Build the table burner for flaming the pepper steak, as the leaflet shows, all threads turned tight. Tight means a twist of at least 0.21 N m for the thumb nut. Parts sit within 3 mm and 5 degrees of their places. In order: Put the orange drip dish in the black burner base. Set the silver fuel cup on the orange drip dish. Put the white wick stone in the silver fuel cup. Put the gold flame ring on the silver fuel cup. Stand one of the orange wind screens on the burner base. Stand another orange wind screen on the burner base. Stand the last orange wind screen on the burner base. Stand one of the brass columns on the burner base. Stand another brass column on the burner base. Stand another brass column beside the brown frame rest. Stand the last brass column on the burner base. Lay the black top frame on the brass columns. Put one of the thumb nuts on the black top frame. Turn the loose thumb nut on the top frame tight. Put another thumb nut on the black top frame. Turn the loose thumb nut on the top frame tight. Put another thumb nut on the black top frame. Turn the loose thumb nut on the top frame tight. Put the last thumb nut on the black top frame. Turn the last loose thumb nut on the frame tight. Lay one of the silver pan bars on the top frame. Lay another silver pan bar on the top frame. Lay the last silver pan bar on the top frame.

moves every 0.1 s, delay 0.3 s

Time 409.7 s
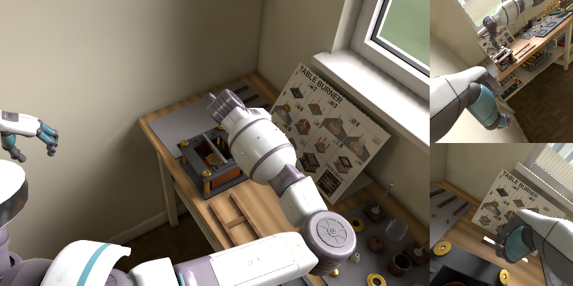C549 R528738467505600503588495547004t521545653i535569655m508570655e557698353 L369713428500600500407500464058t521481653i530403654m506403655e239672380

R461501502499498500500e487506522
R476511501e492507512
R490517501t505532487i495483493
R500513500
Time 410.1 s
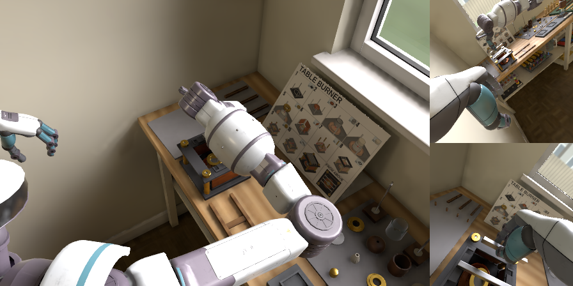C549 R509733468505600503586494551004t521545653i535569655m508570655e552699364 L369713428500600500407500464058t521481653i530403654m506403655e239673380

R501505500
hold
hold
hold
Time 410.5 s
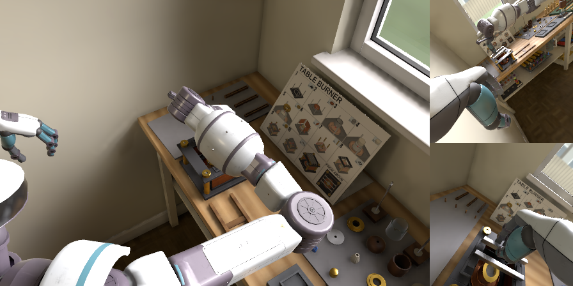C549 R505738468505600503586495551004t521546653i533569655m508570655e551701365 L370713428500600500407500464058t521481653i530403654m506403655e239673380

hold
hold
R500501499497501498500
R499502499495502497500
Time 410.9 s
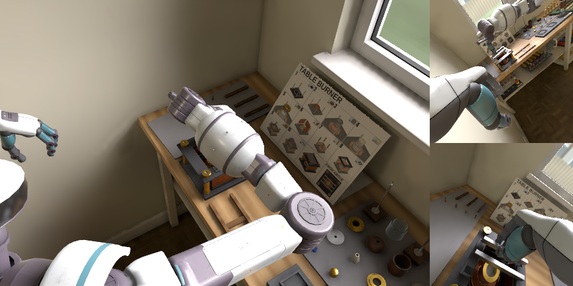C549 R504738468505600503586495551004t521546653i533569655m508570655e551701365 L369713428500600500407500464058t521481653i530403654m506403655e239673380

R497504500495502497500
R499504500496502498500
R500504500
R502502501499500499500
R502501501
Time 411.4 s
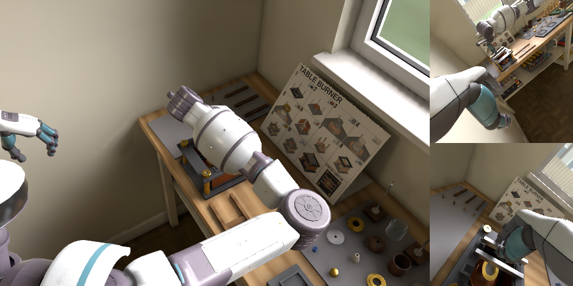C549 R504740468508600497587495550004t521546653i533569655m508570655e549702368 L369713428500600500407500464058t521481653i530403654m506403655e239673380

R502501502
R499501502501500500500
R497501502502500501500
R497501500502500502500
